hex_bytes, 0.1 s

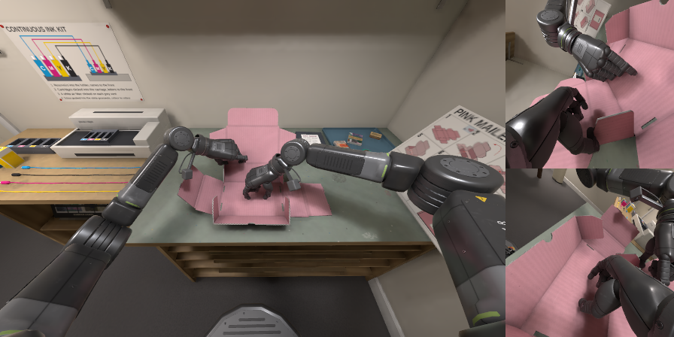R 16 492 353, -1 100 0, -100 -1 0, 27, tips 15 18 124, 16 76 125, 6 44 73, -10 41 64, -22 39 58. L -70 437 467, 20 88 42, -98 20 3, 23, tips 14 -21 105, 17 -74 107, 6 -43 74, -10 -41 66, -22 -39 60. Base. Head -1 38. Camera 509, 0 70 71, 100 0 0

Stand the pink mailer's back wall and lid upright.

800800800800800800A948008008008008008008008008008008008008008008008618057C8800800800C198148067F7800800800800800800800800800800800800800800800800800
